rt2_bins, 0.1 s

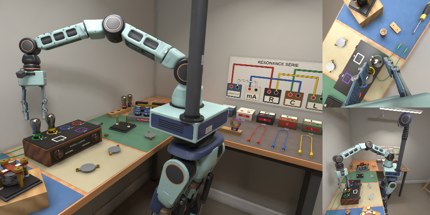R 506 431 189, -16 13 -98, 60 80 1, 54. Base. Camera -499 839 536, 59 -75 -30, -78 -63 3

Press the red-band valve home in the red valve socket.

0 132 111 137 128 126 107 155 128 128 128
